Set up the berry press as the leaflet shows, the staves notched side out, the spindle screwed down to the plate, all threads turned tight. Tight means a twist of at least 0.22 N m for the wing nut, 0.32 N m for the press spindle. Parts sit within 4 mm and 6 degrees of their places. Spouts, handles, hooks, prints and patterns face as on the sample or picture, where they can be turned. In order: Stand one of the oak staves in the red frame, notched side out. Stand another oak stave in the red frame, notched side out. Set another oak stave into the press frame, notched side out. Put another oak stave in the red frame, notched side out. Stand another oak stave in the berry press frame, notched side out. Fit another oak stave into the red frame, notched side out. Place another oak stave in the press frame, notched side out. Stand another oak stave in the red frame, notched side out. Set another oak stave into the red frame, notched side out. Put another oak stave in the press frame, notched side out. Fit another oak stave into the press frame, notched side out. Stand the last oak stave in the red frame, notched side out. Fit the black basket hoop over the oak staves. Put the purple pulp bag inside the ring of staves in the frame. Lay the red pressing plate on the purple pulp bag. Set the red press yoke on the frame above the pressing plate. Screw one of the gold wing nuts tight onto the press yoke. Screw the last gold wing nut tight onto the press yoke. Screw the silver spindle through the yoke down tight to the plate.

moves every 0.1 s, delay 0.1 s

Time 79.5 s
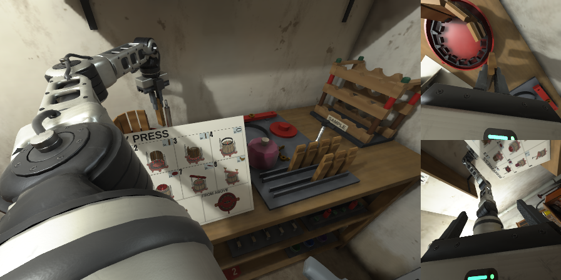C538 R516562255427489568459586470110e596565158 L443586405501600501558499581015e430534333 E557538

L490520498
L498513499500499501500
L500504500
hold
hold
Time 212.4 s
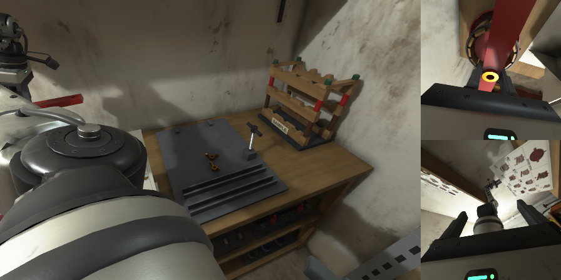C538 R516562255427489568459586470110e531606162 L358565362474596491536501407036e406519302 E557538

L493507497498505501500
hold
hold
L502495499500500501500
hold
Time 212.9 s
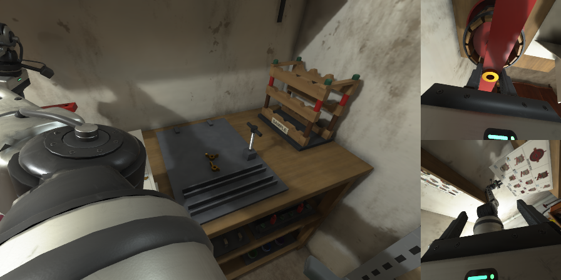C538 R516562255427489568459586470110e531606162 L356568361473596491532500405036e406521302 E557538

hold
L501496499
L502498499
L502503499500500501500
L501506499
L501503499
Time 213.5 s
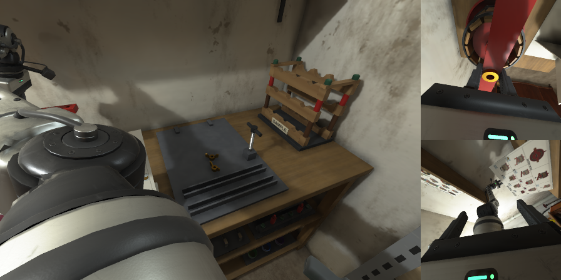C538 R516562255427489568459586470110e531606162 L356571361472595491532500405036e405522302 E557538

hold
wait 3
L501495499
L502494498
hold
hold
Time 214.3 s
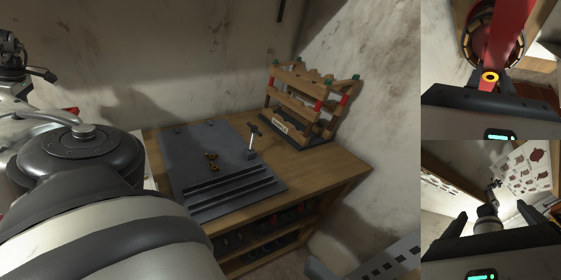C538 R516562255427489568459586470110e531606162 L357572361472596491532500405036e405522301 E557538

L501495499
hold
L501498499e499505500
L501503499e498508500
L502508499e498506500
L502509499e499504498
